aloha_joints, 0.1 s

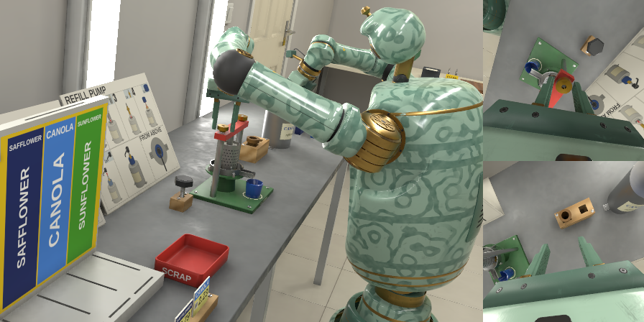R joints 123 65 -94 124 -130 103 29, 515 -288 214, 42 -2 -91, -5 -100 0, 56. L joints 124 26 -97 94 -108 111 149, 521 99 211, 0 0 -100, 88 47 0, 36. Torso joints 212. Base. Camera -173 1468 639, 40 -86 -32, -88 -46 15
[2.170, 0.454, -1.695, 1.645, -1.880, 1.932, 2.609, 0.33, 2.155, 1.137, -1.633, 2.156, -2.262, 1.795, 0.511, 0.51, 0.212, 0.000, 0.000, 0.000]

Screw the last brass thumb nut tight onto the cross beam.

[2.174, 0.453, -1.698, 1.647, -1.875, 1.930, 2.559, 0.19, 2.155, 1.138, -1.633, 2.157, -2.262, 1.795, 0.511, 0.51, 0.212, 0.000, 0.000, 0.000]
